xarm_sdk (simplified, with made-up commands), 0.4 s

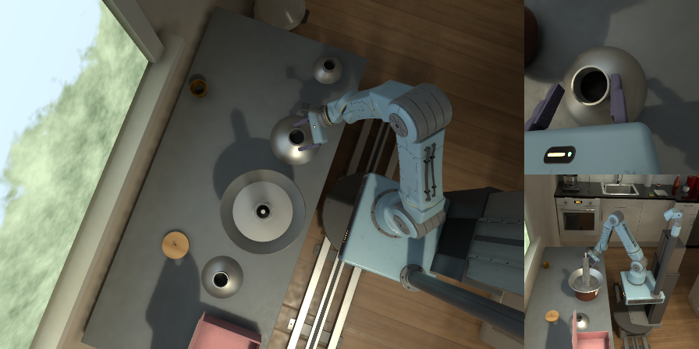R 474 -157 827, 69 40 -61, 50 -86 0, 72. Base. Camera 492 143 1950, 3 -10 -99, -94 -33 0
arm.set_servo_cartesian([474.3, -156.5, 827.1, -179.5, -52.8, 29.8])
arm.set_gripper_position(850)
base.move(0.0, 0.0, 0.0)

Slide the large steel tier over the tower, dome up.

arm.set_servo_cartesian([476.4, -152.1, 815.1, -179.5, -52.7, 29.8])
base.move(0.1, 0.2, 0.0)
